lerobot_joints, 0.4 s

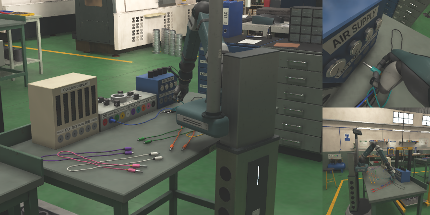R joints 24 37 112 8 57, 561 -183 34, 21 46 -86, 30 -87 -39, 0, tips 18 40 104, 18 60 107, 7 45 62. Torso joints 665. Base. Camera -1358 1534 767, 73 -62 -28, -65 -76 0
{"j1.pos": 24.0, "j2.pos": 36.9, "j3.pos": 112.2, "j4.pos": 8.4, "j5.pos": 57.3, "grip.pos": 0, "thumb_x.pos": 18.3, "thumb_y.pos": 39.6, "thumb_z.pos": 104.2, "index_x.pos": 18.2, "index_y.pos": 60.4, "index_z.pos": 106.6, "middle_x.pos": 6.5, "middle_y.pos": 45.1, "middle_z.pos": 62.4, "t1.pos": 665.2, "forward.pos": 0.0, "left.pos": 0.0, "turn_left.pos": 0.0}

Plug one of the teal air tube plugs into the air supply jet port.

{"j1.pos": 23.4, "j2.pos": 38.0, "j3.pos": 110.8, "j4.pos": 8.7, "j5.pos": 57.9, "grip.pos": 0, "thumb_x.pos": 20.6, "thumb_y.pos": 58.6, "thumb_z.pos": 91.4, "index_x.pos": 23.3, "index_y.pos": 39.7, "index_z.pos": 93.6, "middle_x.pos": 6.5, "middle_y.pos": 45.1, "middle_z.pos": 62.3, "t1.pos": 665.2, "forward.pos": -0.1, "left.pos": 0.0, "turn_left.pos": 0.0}
